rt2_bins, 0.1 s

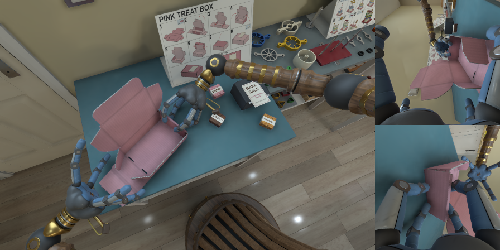R 630 -132 41, -5 86 -51, 67 41 62, 64, tips 0 -42 179, 42 0 179, 0 42 179, -42 0 179. L 615 130 133, 7 -100 2, -70 -7 -71, 195, tips 0 136 160, 136 0 162, 0 -137 162, -137 0 162. Base. Camera 388 53 763, 26 -28 -93, -71 -71 2

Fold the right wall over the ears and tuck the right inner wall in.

0 128 128 128 128 128 128 174 128 128 128 128 128 128 128 128 128 128 128 128 129 119 128 127 128 128 0 128 128 128 128 128 128 128 128 128 128 128 128 128 128 128
